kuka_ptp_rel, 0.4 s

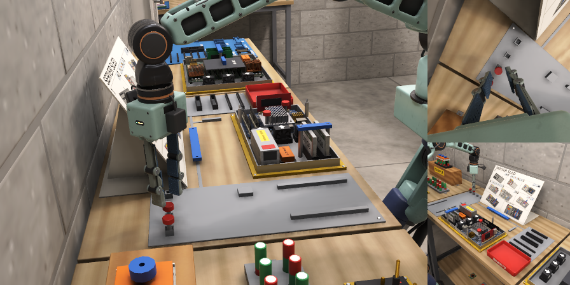R joints -21 60 -12 51 10 71 51, 671 183 69, 0 -1 -100, -64 -77 1, 37. Torso joints 369. Base. Camera 637 1000 511, -7 -92 -40, -99 10 -6

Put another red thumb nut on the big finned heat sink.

PTP_REL {A1 0.24, A2 0.40, A3 0.25, A4 0.44, A5 0.22, A6 -1.05, A7 -0.39}
